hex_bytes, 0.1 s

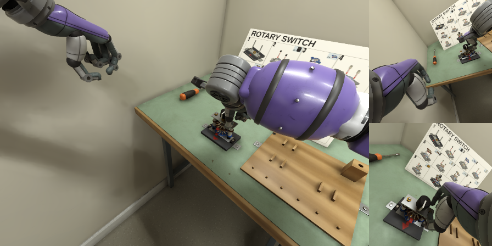R 155 327 363, 4 100 3, 73 -5 68, 11, tips 15 28 108, 18 64 107, 7 44 74, -10 40 66. L -179 158 326, 0 100 0, -49 0 -87, 7, tips 18 -31 107, 18 -63 108, 6 -43 74, -10 -40 66. Base. Head 25 42. Camera 394, 0 67 74, 100 0 0

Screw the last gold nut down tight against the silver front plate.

8047C47FB800800800E9D80E8127EA800800800800800800800800800800800800800800800EE6800800800800800800800800800800800800800800800800800
